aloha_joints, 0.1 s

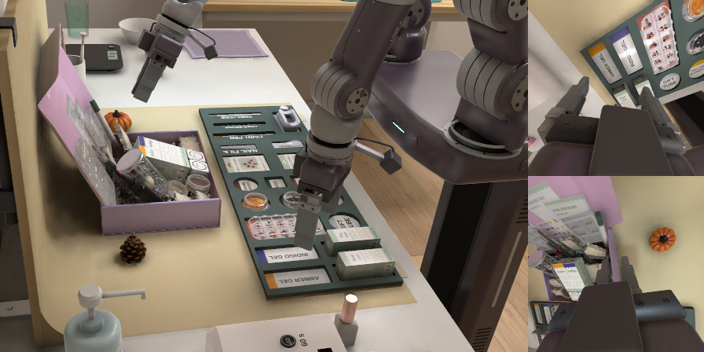R joints 3 24 35 78 38 20 -35, 591 -165 131, 45 19 -87, 4 -98 -20, 21. L joints 15 24 7 126 4 23 -58, 367 264 106, 0 -3 -100, -64 -77 2, 94. Torso joints 631. Base. Camera 694 1006 674, -26 -81 -52, -96 25 9
[0.262, 0.424, 0.117, 2.197, 0.073, 0.405, -1.020, 1.00, 0.045, 0.418, 0.614, 1.353, 0.656, 0.355, -0.608, 0.23, 0.631, 0.000, 0.000, 0.000]

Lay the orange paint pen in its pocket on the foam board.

[0.207, 0.469, 0.070, 2.088, 0.015, 0.514, -0.658, 1.00, 0.037, 0.280, 1.017, 1.055, 1.215, 0.284, -1.102, 0.23, 0.631, 0.000, 0.000, 0.000]
